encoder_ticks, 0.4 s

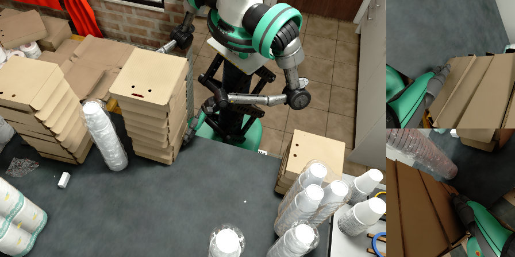R joints 14 12 -10 94 60 -76 56, 467 -35 115, -26 93 -27, 74 2 -67, 28, tips 55 104 75, 27 143 97, 4 152 104, -18 145 98, -40 123 85. L joints -11 28 -21 128 14 -56 143, 423 81 121, 59 -78 -24, -31 -49 82, 29, tips 55 -104 75, 26 -143 97, 4 -152 103, -18 -145 98, -40 -123 85. Torso joints 318. Base. Camera 842 705 1192, -35 -43 -83, -76 65 -2
2210,2187,1932,3114,2727,1180,2687,28,55,104,75,27,143,97,4,152,104,-18,145,98,-40,123,85,1925,2364,1805,3509,2203,1407,3670,29,55,-104,75,26,-143,97,4,-152,103,-18,-145,98,-40,-123,85,318,0,0,2048

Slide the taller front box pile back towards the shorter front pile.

2241,2154,1900,3081,2699,1199,2701,29,55,104,75,27,143,97,5,153,103,-18,145,98,-40,123,85,1944,2386,1832,3482,2258,1422,3649,30,55,-104,75,27,-143,97,4,-154,102,-17,-145,98,-39,-122,85,318,0,0,2048
